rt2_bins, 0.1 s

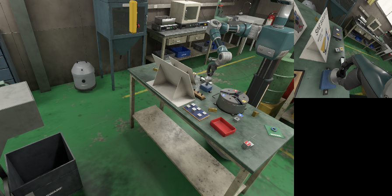R 457 -146 972, -1 0 -100, -33 -95 0, 20, tips 15 28 124, 24 63 126, 6 64 125, -10 41 57, -21 41 52. Base. Camera 1560 752 1618, -41 -71 -58, -89 46 6

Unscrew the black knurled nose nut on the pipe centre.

0 128 129 128 130 128 173 241 128 128 128 128 128 128 128 128 128 128 128 128 128 128 128 128 128 128
